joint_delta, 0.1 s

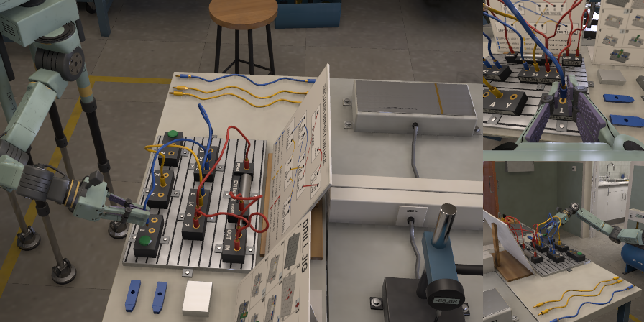R joints 72 70 -50 79 -76 73 -42, 840 -259 110, 70 58 -42, 64 -77 -1, 12. Torso joints 576. Base. Camera 1672 -865 1199, -48 56 -68, 77 64 -2

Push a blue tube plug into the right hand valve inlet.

R494494493503491489502488 B500500500
